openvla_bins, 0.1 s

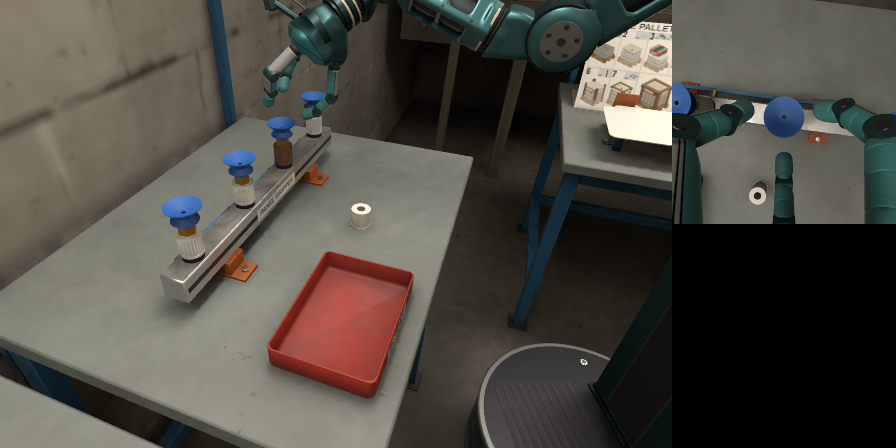R -81 -212 754, -49 62 60, 62 -23 75, 61, tips 0 -39 153, 34 19 153, -34 19 153. Camera 477, 1 -80 -59

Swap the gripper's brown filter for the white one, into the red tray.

128 128 128 128 128 128 107 128 128 128 128 128 128 128 128 128
